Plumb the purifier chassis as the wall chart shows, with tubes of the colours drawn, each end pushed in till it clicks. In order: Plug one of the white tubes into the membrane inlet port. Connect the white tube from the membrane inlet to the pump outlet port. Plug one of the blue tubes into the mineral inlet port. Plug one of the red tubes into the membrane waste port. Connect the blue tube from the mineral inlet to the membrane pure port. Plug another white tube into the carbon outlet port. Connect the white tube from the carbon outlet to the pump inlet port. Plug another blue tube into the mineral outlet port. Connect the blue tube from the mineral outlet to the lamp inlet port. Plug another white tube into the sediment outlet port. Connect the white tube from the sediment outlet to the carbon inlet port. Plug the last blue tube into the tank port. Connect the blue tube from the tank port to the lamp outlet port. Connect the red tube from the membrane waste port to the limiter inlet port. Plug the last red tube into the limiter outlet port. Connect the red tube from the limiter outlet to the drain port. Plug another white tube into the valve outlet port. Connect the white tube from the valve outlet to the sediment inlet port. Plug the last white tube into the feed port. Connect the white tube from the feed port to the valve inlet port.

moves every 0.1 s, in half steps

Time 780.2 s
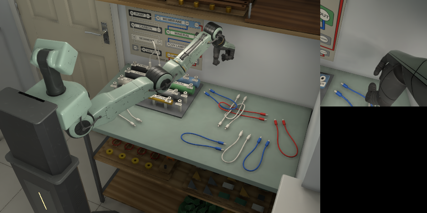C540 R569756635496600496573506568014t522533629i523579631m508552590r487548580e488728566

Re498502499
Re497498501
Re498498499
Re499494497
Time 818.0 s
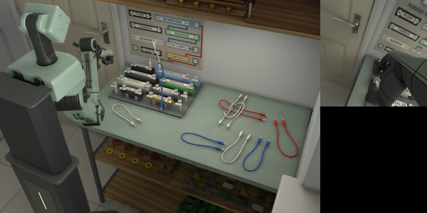C540 R407767657482597514559499581014t522533628i523579630m508553590r487548579e405779567

R437516512505500527500
R454522510504500520500
R475528506502500511500
R489524502500500506500
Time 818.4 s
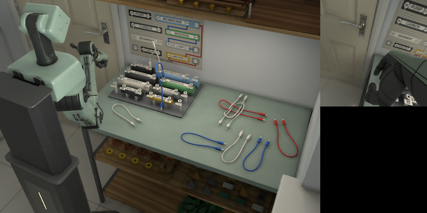C540 R398773659470594516558505581014t522533628i523579630m508553590r487548579e403781564

hold
hold
hold
R499500502 B500500498
B498500495
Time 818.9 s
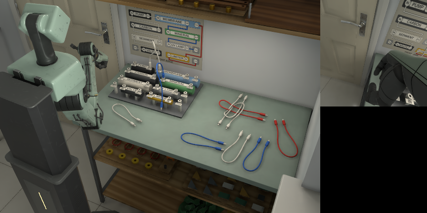C540 R398773659469594516559506581014t522533628i523579630m508553590r487548579e403781564

B496500489
B495500484
B493500479
B491500474
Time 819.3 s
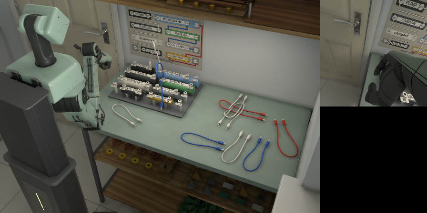C540 R404773657470594517562506578014t522533628i523579630m508553590r487548579e405781561

R501500498 B490500469
B489500464
B487501459
B485501455
